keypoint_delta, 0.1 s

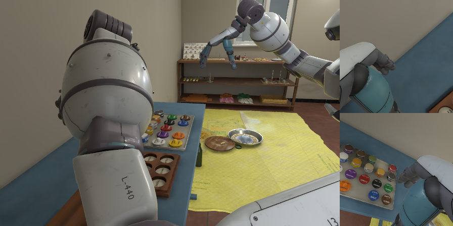R 216 147 1007, 0 100 0, -91 0 41, 119, tips 21 -14 152, 30 130 154, 6 130 155. L -229 227 561, 0 100 0, 91 0 -41, 119, tips 22 14 152, 30 -130 154, 6 -130 154. Base. Camera 1265, -1 35 94, 100 2 0

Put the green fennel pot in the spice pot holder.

R501500501500500501500500501 L501499501500500500500500500 B498489500
